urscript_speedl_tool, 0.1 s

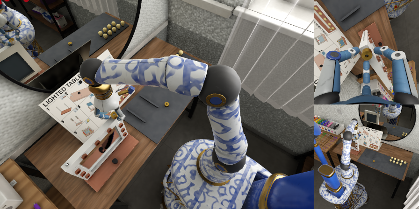R -173 620 321, 0 100 0, -10 0 -99, 40, tips 0 -28 146, 24 14 146, -24 13 146. Base. Camera 905, 0 86 51, 100 0 0

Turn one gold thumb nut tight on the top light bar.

speedl(in_tool([-0.005, 0.000, -0.001, 0.00, 0.01, -2.21]), a=5)
rq_move(187)
set_thumb([0.000, 0.043, 0.000])
set_index([-0.033, -0.019, -0.005])
set_middle([0.026, -0.010, 0.000])
set_base([0.000, 0.000, 0.00])
